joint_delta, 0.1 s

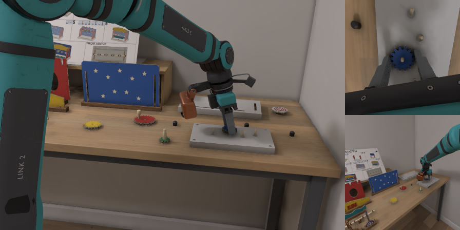R joints 22 8 107 -12 55 -131, 685 -294 816, 11 -23 -97, -90 -43 0, 45. Camera -252 -441 1210, 88 31 -36, 34 -94 2

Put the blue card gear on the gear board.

R500500500500500500521
